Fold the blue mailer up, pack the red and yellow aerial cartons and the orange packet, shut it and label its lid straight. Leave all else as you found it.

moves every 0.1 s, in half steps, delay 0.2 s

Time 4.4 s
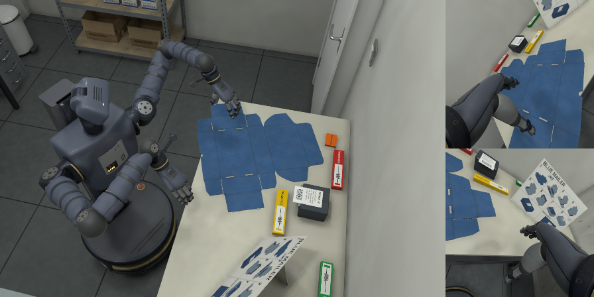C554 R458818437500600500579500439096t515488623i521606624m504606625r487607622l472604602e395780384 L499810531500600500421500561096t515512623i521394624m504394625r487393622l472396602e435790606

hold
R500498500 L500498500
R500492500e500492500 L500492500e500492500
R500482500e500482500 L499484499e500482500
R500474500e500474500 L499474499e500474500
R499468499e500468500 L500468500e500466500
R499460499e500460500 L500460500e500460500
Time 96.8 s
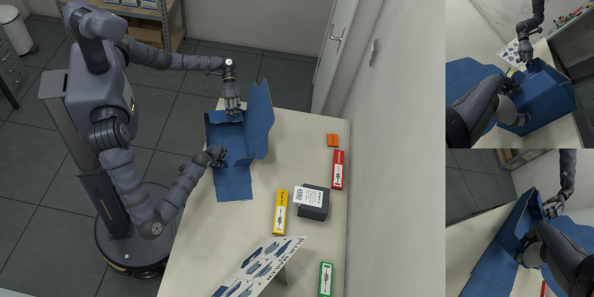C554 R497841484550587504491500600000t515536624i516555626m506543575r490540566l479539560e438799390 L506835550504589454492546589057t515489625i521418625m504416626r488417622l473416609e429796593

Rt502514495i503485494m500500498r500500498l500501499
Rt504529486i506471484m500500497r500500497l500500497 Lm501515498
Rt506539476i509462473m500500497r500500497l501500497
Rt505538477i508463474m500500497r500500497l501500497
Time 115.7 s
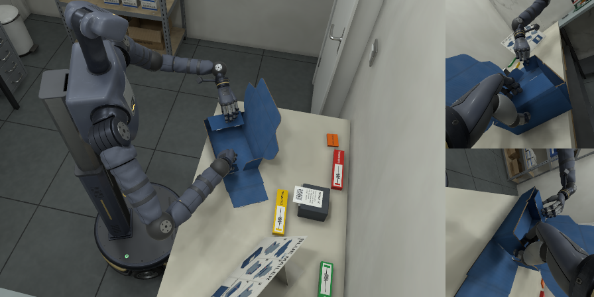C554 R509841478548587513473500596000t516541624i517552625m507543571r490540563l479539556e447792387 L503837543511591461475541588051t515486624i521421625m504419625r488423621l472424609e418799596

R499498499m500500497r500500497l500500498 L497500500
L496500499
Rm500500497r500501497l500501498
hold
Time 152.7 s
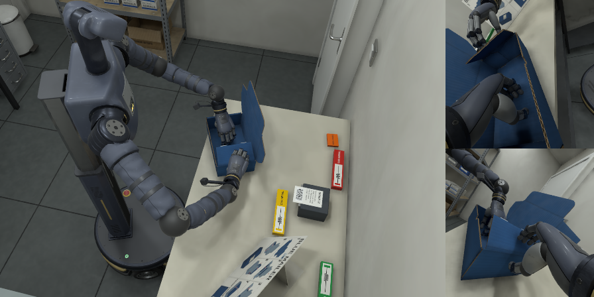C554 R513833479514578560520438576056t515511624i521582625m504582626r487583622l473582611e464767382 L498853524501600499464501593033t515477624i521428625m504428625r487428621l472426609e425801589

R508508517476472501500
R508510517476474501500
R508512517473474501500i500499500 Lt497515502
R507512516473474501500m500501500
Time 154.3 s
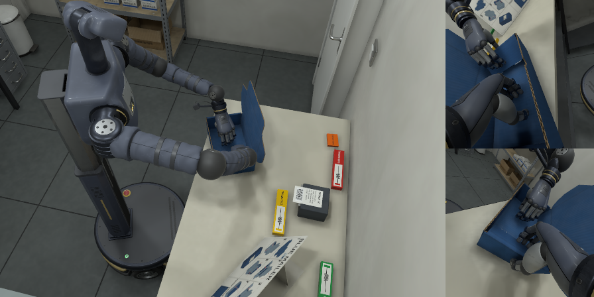C554 R514845484501600501481499598040t515519624i521573625m504576625r487573622l472575609e490742415 L498853524501600499464501593036t515479624i521426626m504428625r487428621l472426609e425801588

R503514500t500513497i500494499m500496499r500497500l500497500e497518494
R501512501501500501500t500513498i500494500r500497500l500497500e495518489 Lt499511500i500503499
R501512499504500501500t500513498i500494500m500497500e495514489
R501510499504500501500t501513497i500493499m500497500r500498500l500498500e496516490 Lt499510501i500503499
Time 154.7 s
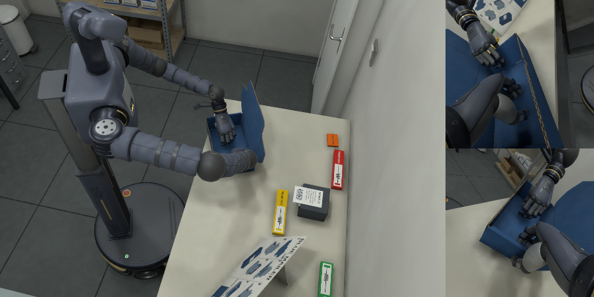C554 R514847483501600500481500598030t515525623i521569624m504571624r487570622l472572609e490744415 L498853524501600499464501593037t515479624i521427626m504428625r487428621l472426609e425801588

R501508499506500503500t501513497i500491498m500496500r500497500l500497500e495516489 Lt499508501i500503500
R503506497507498502500t501514496i499488497m500495499r500496500l500497500e492520483 Lt499507501
R504506496508498503500t502515496m500494499r501496499l500497500
R503506494510498504500t502516495i500487496r501495498 Lt499506501m500501500
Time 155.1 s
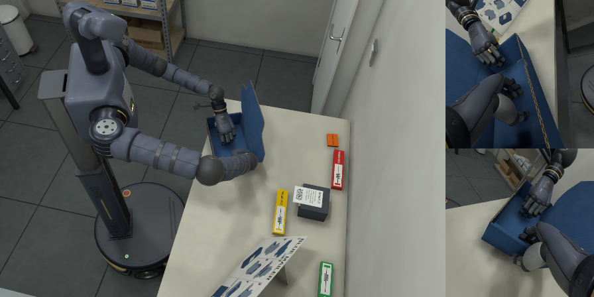C554 R514848482500600503481497598022t515531623i521567625m504568624r487567622l472569609e489746412 L498853524501600500464501593037t515480624i521428625m504428625r487428621l472426609e425801588

R503506494511496503500t502517494i500486496m501494498l500498500 Li500503500
R504506493511496503500t502518494i500485496m501493498 Lt499505502
R504506493513496504500
R503504492514496503500t501519494i499482495m500491497l500499500 Lt500505502
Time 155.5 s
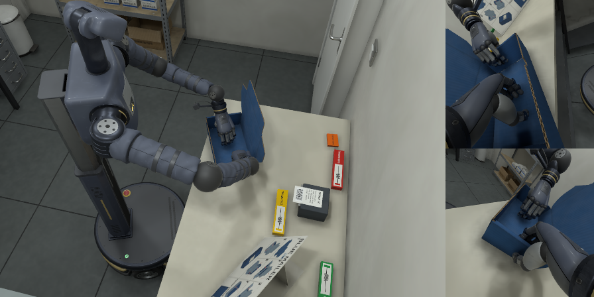C554 R515848481498600509478491597019t515533622i521566625m504567625r488566622l472565609e487750409 L498853524501600499464501593036t515480624i521428625m504429625r487428621l472426609e425801588

R503504492514494503500t501520493i499481494
R503504492515494504500t501521493i499479493m500489496l500498500
R504502493515494504500t502521492i499478492m501489496r500496499 Lt499507501
R503500494515494504500
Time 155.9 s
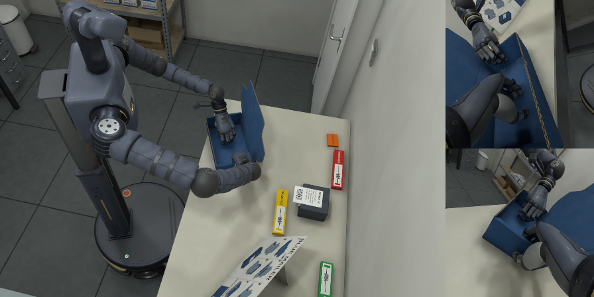C554 R515848481496598518475481595016t516535622i521567626m504566625r488565621l472564609e485755406 L498853525500600500464500593033t515477625i521430625m504429625r487428621l472426609e425801588

R503500497515494504500t502521491i500479492m500490496r500497499l501498500 Li500499500
R503498500515496504500i500484494m500494499l500498500
R503496500510496504500t502521491i499482493m500494499l500498500 Lt498506500
R501498501506498503500t502523490i499481492m500493498r500499500l500498500 Li500498500
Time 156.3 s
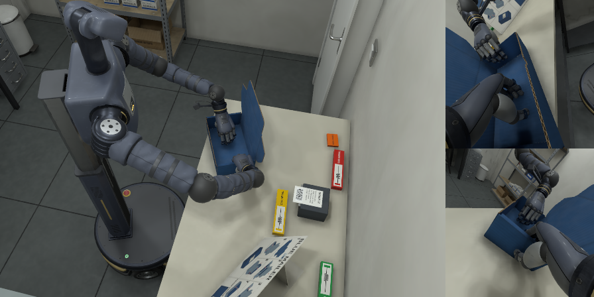C554 R515848480492596528471471591004t516540621i521560624m504559623r488561620l472562609e483761405 L498853525500600501464499593033t516478625i521431625m504429625r487428621l472426609e425801588

R503498503t503525488i499479491m500492496l500497500
Rt503526488i499479491m500492496r500499500 Li499497501
Rt503527487i500478491m501491496r500499500l501498499
Rt504529486i503478490r500498500l501497499 Lt498505501i500496501m500499501
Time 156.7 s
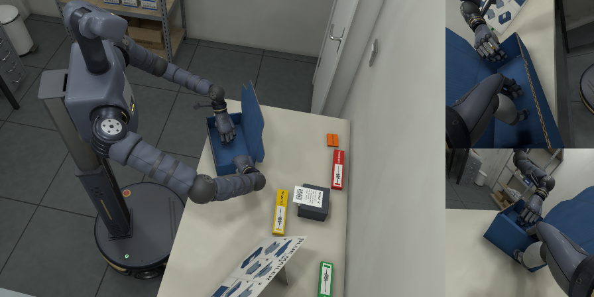C554 R515848480490594532471466589004t516540622i520559624m504558624r488560620l472560609e482763406 L498853525500600500464500593033t516478624i521431625m504429625r487428621l472426609e425801588

Li500495501
Rt502529485l500499500
R500500500497498500500t500530484i495479490r500498500l500499500 Lt498505501i500495501
R499502501489498497500
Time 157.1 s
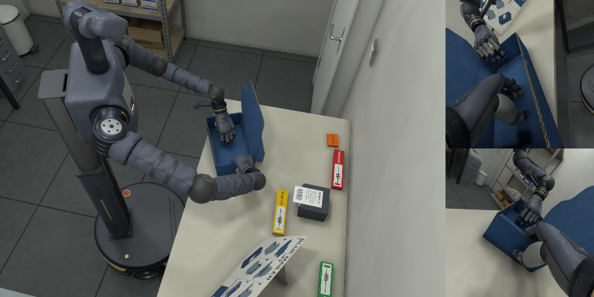C554 R515848480490594532471467590004t518539623i525558625m505557624r488558620l473558609e482763406 L498853525500600500464500593033t515478624i521431625m504429625r487428621l472426609e425801589

R500502503483498494500 L497512508t498505501i500494501
R503502503479498493500t503529485i503477489m500491495r500497499l501498500 L497472508m501499500
R504504504476500493500 L499432504t499504501i501495501m501500500
R499506504476500493500 L501404496499498499500t501498500i500501500
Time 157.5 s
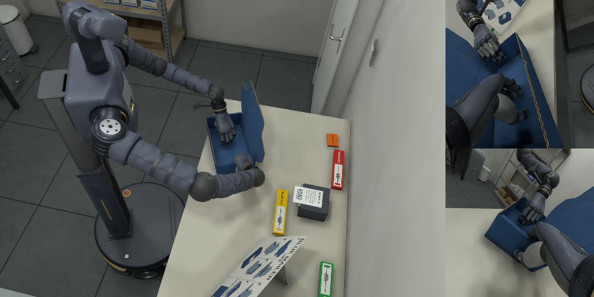C554 R515848480493597525469474592003t515540622i516559624m504558624r488558620l472558609e484759406 L498853525500600500464500593035t514479624i520429625m504428625r487428621l472426609e425801589

R497506500480498494500 L497414486497492497500t501496500i500503500m500501500
R497506497489498497500t502529485i501479490 L498436469496486496500t501496499i500503499
L498460455493480496500i500502499
L498474441490474493500
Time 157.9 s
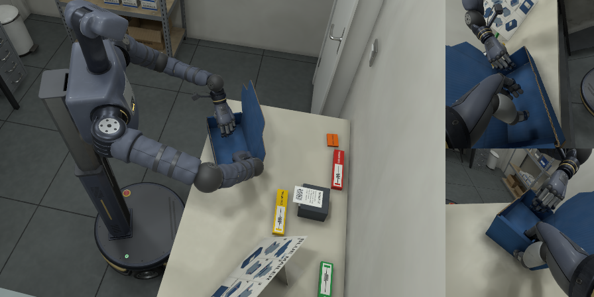C554 R515848480498600508468491594003t516540622i519558624m504557623r488556620l473557609e487752410 L498836524501600499461501592038t514480625i521427626m505428625r487428621l472426609e426798592

L497482433489470491500
L495486432489468489500
L495486432490468490500
L495484432489470491500
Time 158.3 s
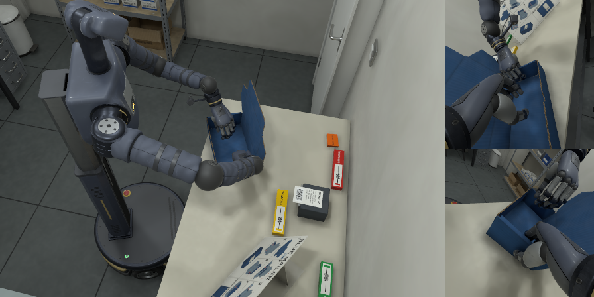C554 R515848480498600507467493594003t515540622i517558624m504557623r488556620l473556609e487751411 L497829512507600493445509583034t515478624i521429625m505429625r487428621l472426609e425802587

L495484432489470491500
Rt501529486i502478490 L495486432490468490500
L495486432490468490500e480528430
L495486432489470489500e494516445
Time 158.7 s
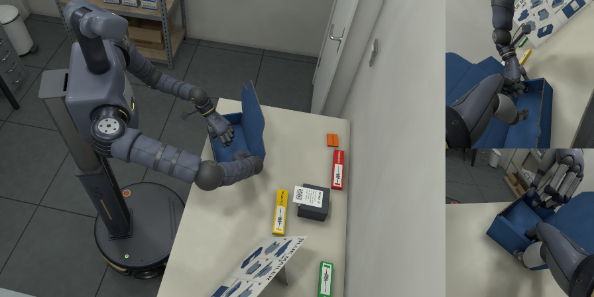C554 R515848480498600507467493594003t515539622i517558624m504557623r488556620l473556609e487751411 L497826497516598488428520567034t515478624i521429625m505429625r487428621l472426609e420810574

Rt500529485i498481491 L498488443490474490500e502508459
L499494470e503504477
L500498492499496499500e503500494
Ri503478490
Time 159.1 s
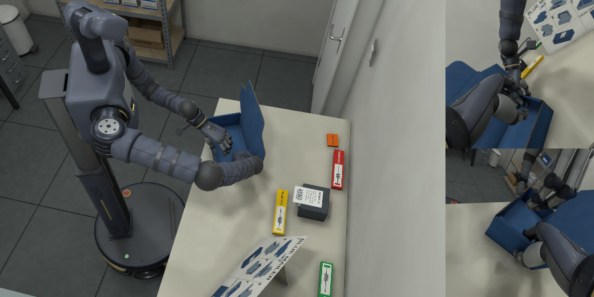C554 R515848480498600507467493594003t516539623i522558624m504557623r488556620l473556609e487751410 L496823484525596485418529550034t515478624i521429625m505429625r487428621l472426609e418814561

L503502503
Lt502499500i500498501
Rt500529485i498481491m501491495 Lt523488499i501488501m499490502r500497501
Rt499529485i497482492 Lt546468489i503458494m499467503r499484503l498493499
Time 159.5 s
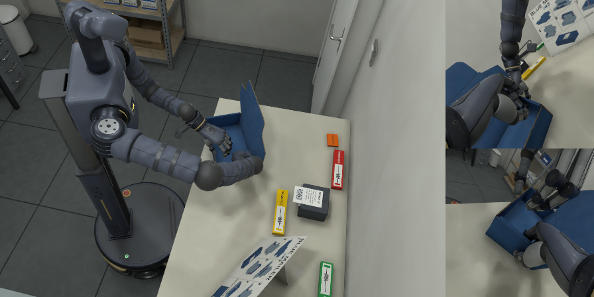C554 R515848480498600507467493594003t516539623i522558624m504557623r488556620l473556609e487751410 L496822482527595485417531546034t515478624i521429625m505429625r487428621l472426609e419814561

Ri499481491r500498499 Lt548450472i505439478m500437490r497456496l493478495
Rt500528486i502479490 Lt525440458i505446471m501439481r496442483l490464486
Lt495448460i503472480m501457476r497454479l491463480
Lt487468475i501491491r499477485l495475482
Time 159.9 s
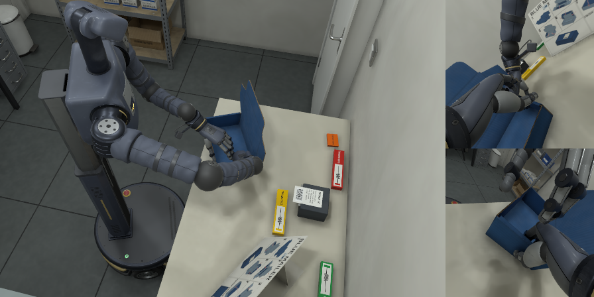C554 R515848480498600507467493594003t515539623i519558624m505557623r487556620l473556609e487751410 L496822482527595485417531546045t561449614i524386619m504392628r486407624l470417608e418814561

Lt492488491i499499499l498489490
Lt498504504i494516515m499514511r500504503
Lt495518512i490547528m499559521r501533516l501513510
Lt486532513i492577525m501596495r505580504l508555516
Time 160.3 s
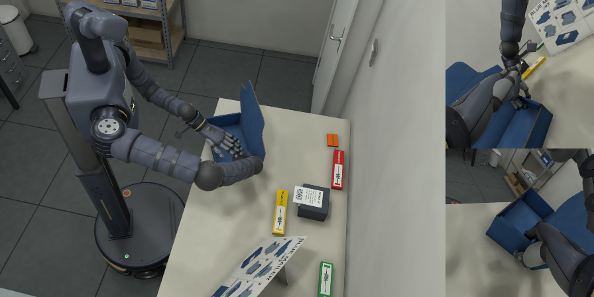C554 R515848480498600507467493594003t515539623i518558624m505557623r487556620l473556609e487751410 L496822482527595485417531546029t560398574i527358599m504349605r483362604l461380588e418814561

Lt474541504i496570510m502583458r507588464l516578489
Lt471540496i500542499m501543455r505556448l514561461
Lt480526494r502517465l512524460
Lt489511495m501501495
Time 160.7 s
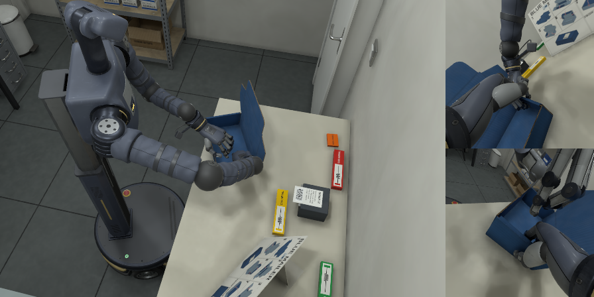C554 R515848480498600507467493594003t515539623i518558624m505557623r487556620l473556609e487751410 L496822482527595485417531546000t548421588i516421629m505433615r487425616l465418604e418814561

Lt496503498i500501500m500500495r500500495l501500494
L509510497t497503498i501505499m500500495
L528532486500498500500
L537548481500496500500i500504499
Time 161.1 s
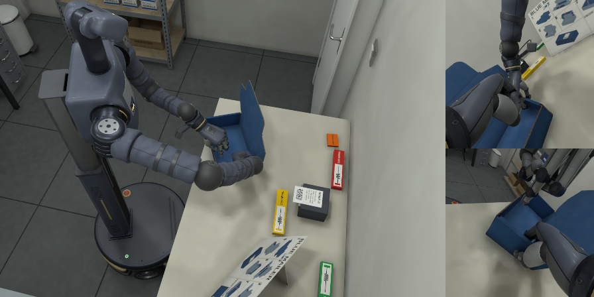C554 R515848480498600507467493594003t515539623i518558624m505557623r487556620l473556609e487751410 L496822482527595485417531546000t523453581i517447626m506456578r490461569l477462561e418814561

L524548488
L506538497
R500508500496500499500 L499530501
R500508500492500497500 L500528503
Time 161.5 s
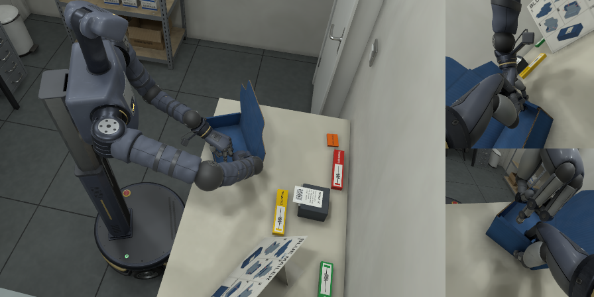C554 R515848480498600507467493594003t515539623i518558624m505557623r487556620l473556609e487751410 L502831479527595485416531545000t521456580i517452625m506456574r490460566l478461560e419814558

R500510500490500498500 L500532503
L501538501
R501510499497500500500
Lr500499500
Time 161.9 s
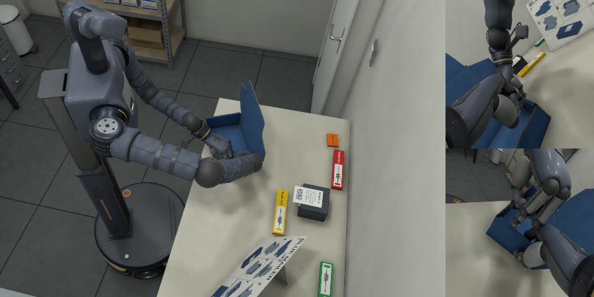C554 R515848480499600502467498594003t515539623i518558624m505557623r487556620l473556609e488749412 L502834479529594484417533544000t521456580i517452624m506456574r490460566l478461560e417815558

hold
hold
R503504500t499518493i502486494m500494497
R504502499t500503499i501498499m500499499r500499500 Li500499500
R504500499t500499500i499501500m500501500r500501500l500501500
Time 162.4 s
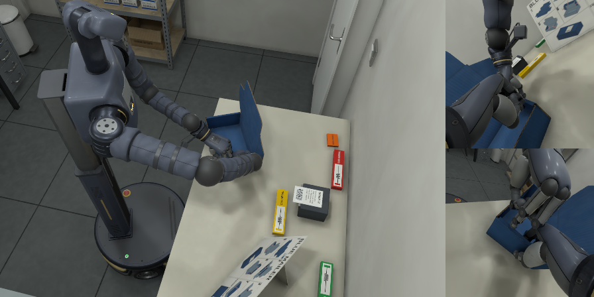C554 R515848480500600501467499595003t515539623i518558624m505557623r487556620l473556609e489749413 L502834479530594483417534544000t521456580i517453624m506456574r490460566l478461560e417815558

Rt500498500i499502500m500502500r500503500l500503500 Li500497501r500500501
R503500500t499497500i499503500m500503500r500504500l500505500 Li500497501
hold
Rt500498500m500501500r500502500
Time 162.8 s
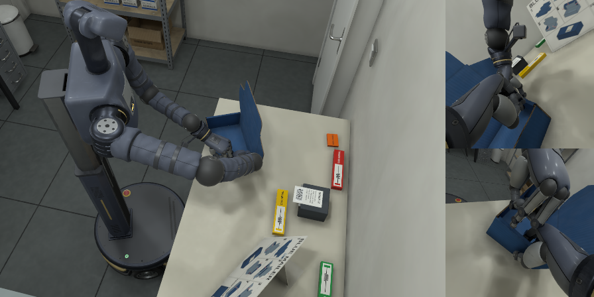C554 R515848480499600501467499594008t515537623i517561624m504559623r487558620l473558609e489749413 L502834479530594484417534544000t521456580i518453624m506456574r490460566l478461560e417815558

Rt500496500i501500500m500501501r500503501l500506500 L501530504
Rt500495501i502501501m500502502r500503501 L500512506i499498501
Rr500503501 L498486507
Ri502501501m500502501r500502501 L498452518i499498500
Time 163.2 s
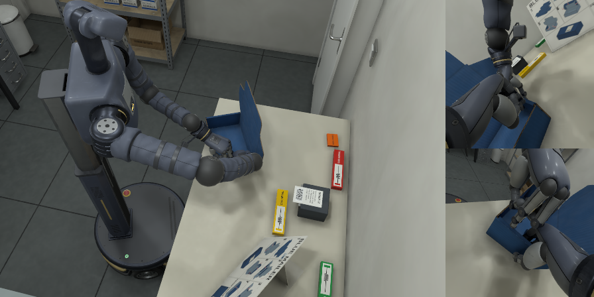C554 R515848480499600501467499595014t515533623i518562624m504562624r487562620l473565609e489749413 L502834480529594484417534544000t521456580i518452624m506456574r490460566l478461560e417815558

Ri502501500 L497426525i499500500
Rt501499500r500501500 L494448520i500501500
L494482508
hold
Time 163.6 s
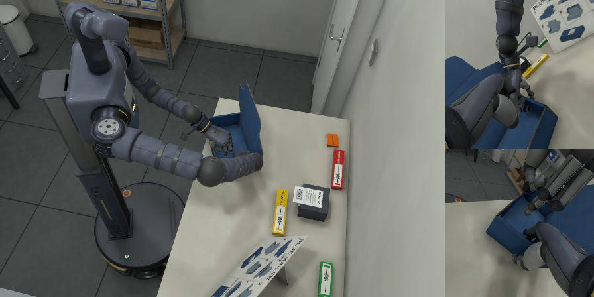C554 R516848480499600501467499594019t514530624i520564625m504564625r487564622l473567609e489748413 L501824483528595485416531544000t521456580i517450625m506456574r490460567l478461560e419814560

L501500499
hold
hold
R497500500 L497498500
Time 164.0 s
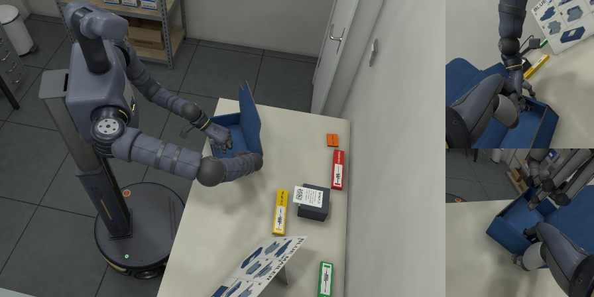C554 R516848480499600501467499594020t515529624i521564625m504564625r487565621l473567609e489748413 L501823484527595485416531545000t521456580i517452625m506456574r490460567l478461560e420814561

hold
R497500500
hold
hold
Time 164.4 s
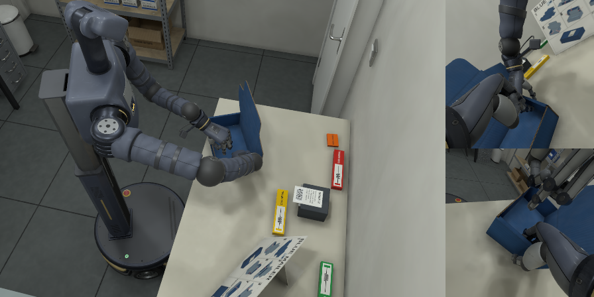C554 R515848480499600501467499594020t515529624i521564625m504564625r487565621l473567609e489748413 L500823484527595485416531545000t521456580i517452625m506456574r490460567l478461560e420814560

L500500500
L498498518503506503500
L495494561507520507500
L493490596508530511500e524458619
L489488609508534511500
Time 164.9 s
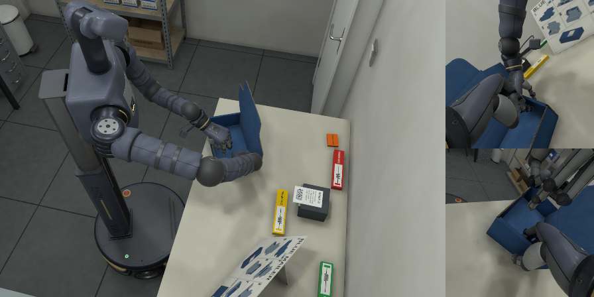C554 R515848480499600501467499594020t515529624i521564625m504564625r487565621l473567609e489748413 L500823485526595486416530546000t521456580i517452625m506456574r490460567l478461560e420813562

L489486609508534511500
L490486605510534513500
L492488583508528511500
L497494542
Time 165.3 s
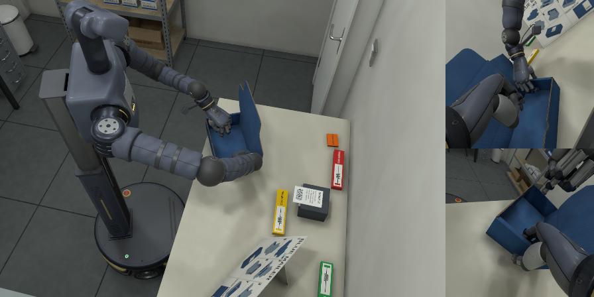C554 R515848480499600501467499594020t515529624i521564625m504564625r487565621l473567609e489748413 L498821507515598487428520566000t521456580i517452625m506456574r490460567l478461560e424803587

L500498511
hold
hold
Lt500500502i500498501
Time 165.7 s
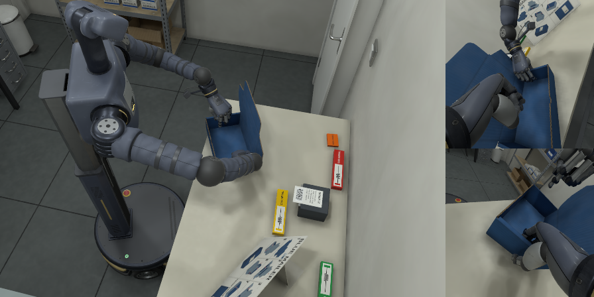C554 R515848480499600501467499594020t515529624i521564625m504564625r487565621l473567609e489748413 L496819518509599489436514575000t521456580i517452625m506456574r490460567l478461560e424795597

Lt499501516i499485504m500500510r500501503l500500501
Lt497516536i500466504m499489531r500501521l500502512
Lt495544540i501457501m498460546r498477548l499492536
Lt496549525i504463497m498447538r496441549l494461546
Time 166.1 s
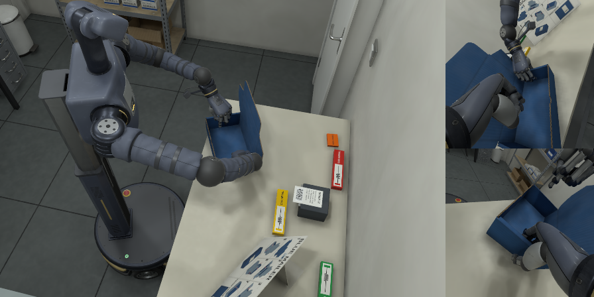C554 R515848480499600501467499594020t515529624i521564625m504564625r487565621l473567609e489748413 L496819518509599489436514575000t521456582i517451625m506457575r490460567l478461560e424795597

Lt497539506i502475495m499455517r498441529l493439529
Li503487497m500473502r500463506l495446504
Lt500508498m500487499r501483498l499473494
Lr500491499l501489495
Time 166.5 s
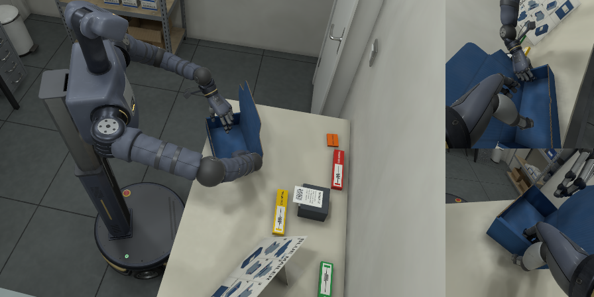C554 R515848480499600501467499594020t515529624i521564625m504564625r487565621l473567609e489748413 L496819518509599489436514575087t516505625i519400626m504406626r487411623l473425609e424795597

Lt500501500m500498500
Ll500498499
L501502510501506501500t500488502i500507501m500507500r500507500l500504502
L502510534506520503500i500512501m500512500r500512500l500509505
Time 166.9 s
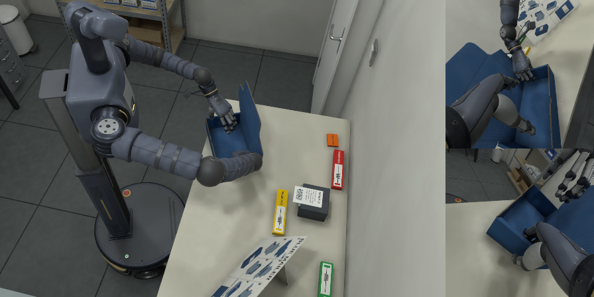C554 R515848480499600501467499594020t515529624i521564625m504564625r487565621l473567609e489748413 L496819518509599489436514575096t515513623i521395625m504394625r487393622l472396602e424795597

L505514554508532503500t500487501m500512500r500511500
L508516562507536504500t500492500i500506498m500512500r500511500l500506503
L509516561508534506500i500507499m500512500r500511500l501510503
L508518560510534504500i500511500m500512500r500511500l501511502
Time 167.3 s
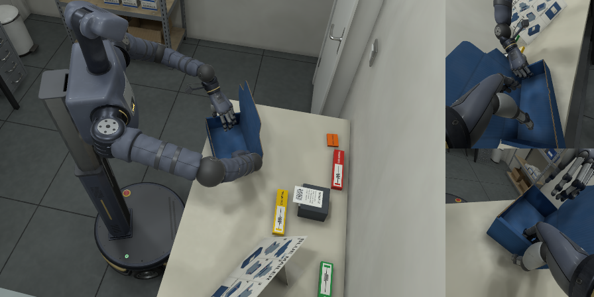C554 R515848480499600501467499594020t515529624i521564625m504564625r487565621l473567609e489748413 L497821524506599492446510584080t515501625i521408626m504405625r487404622l472403606e425791602

L506522555510532504500t500498498i500512500m500512500r500511500l500511501
L506532552507528504500t500492499i500512500m500512500r500512500l500512500
L509548547506522503500t500489500i500512500m500512500r500512500l500512500
L512566533503512500500t500488500i500512500m500512500r500513500l500512500
